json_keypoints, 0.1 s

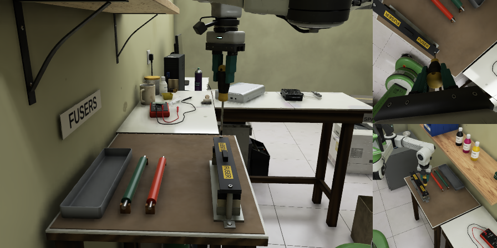R 656 17 258, 0 0 -100, 78 -63 0, 31. Base. Camera 698 876 398, 7 -95 -31, -100 -7 0
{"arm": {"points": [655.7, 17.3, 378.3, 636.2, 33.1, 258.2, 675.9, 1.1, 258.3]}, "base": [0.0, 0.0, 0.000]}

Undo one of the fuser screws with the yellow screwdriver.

{"arm": {"points": [656.4, 16.5, 378.4, 649.0, 35.8, 258.4, 664.9, -2.6, 258.4]}}
